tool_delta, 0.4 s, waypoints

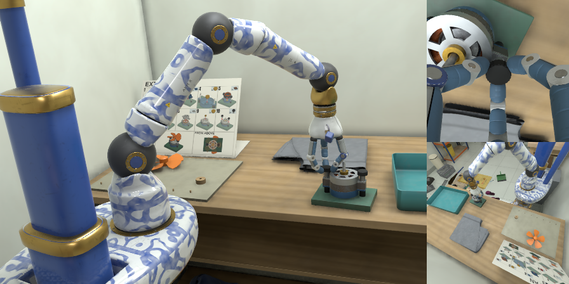R 263 499 1179, 1 100 -1, -80 1 59, 21, tips 0 -18 146, 17 9 146, -15 9 146. Base. Camera 595, -3 32 95, 99 10 0

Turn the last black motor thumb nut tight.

R500501499500500597485t500508497i487494494m510494495 B500500500
